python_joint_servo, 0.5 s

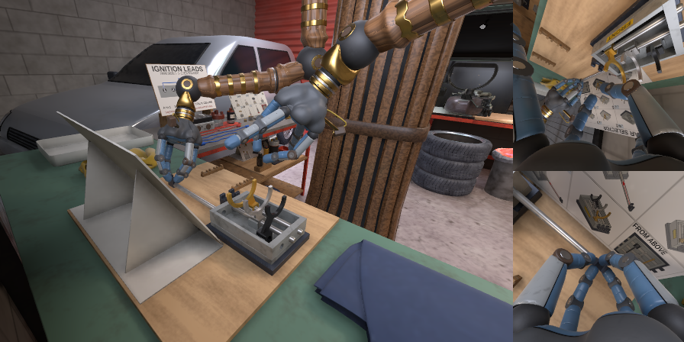R joints 51 -12 -5 96 29 -72 48, 472 -440 73, 48 18 -86, -11 -96 -26, 25, tips 0 -21 178, 14 0 178, 0 24 178, -14 0 178. L joints 22 64 -133 112 8 -44 37, 422 -153 206, 24 -55 -80, 16 83 -53, 16, tips 0 18 179, 146 0 158, 0 -18 179, -146 0 157. Torso joints 651. Base. Camera 876 114 395, -77 -48 -42, -54 84 3
right.servo_j([0.892, -0.210, -0.090, 1.673, 0.499, -1.264, 0.840])
right.gripper.move(0.025)
right.move_thumb(0.000, -0.021, 0.178)
right.move_index(0.014, 0.000, 0.178)
right.move_middle(0.000, 0.024, 0.178)
right.move_ring(-0.014, 0.000, 0.178)
left.servo_j([0.383, 1.110, -2.322, 1.955, 0.147, -0.772, 0.647])
left.gripper.move(0.016)
left.move_thumb(0.000, 0.018, 0.179)
left.move_index(0.146, 0.000, 0.158)
left.move_middle(0.000, -0.018, 0.179)
left.move_ring(-0.146, 0.000, 0.157)
torso.move(0.651)
base.move(0.000, 0.000, 0.000)

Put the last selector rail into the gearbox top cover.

right.servo_j([0.886, -0.219, -0.097, 1.683, 0.500, -1.268, 0.857])
right.gripper.move(0.010)
right.move_thumb(0.002, 0.005, 0.161)
right.move_index(-0.013, 0.002, 0.160)
right.move_middle(0.000, -0.013, 0.153)
right.move_ring(0.008, -0.004, 0.164)
left.servo_j([0.385, 1.110, -2.323, 1.956, 0.146, -0.770, 0.647])
left.move_thumb(0.000, 0.017, 0.178)
left.move_ring(-0.146, 0.000, 0.158)
base.move(0.000, 0.000, -0.001)
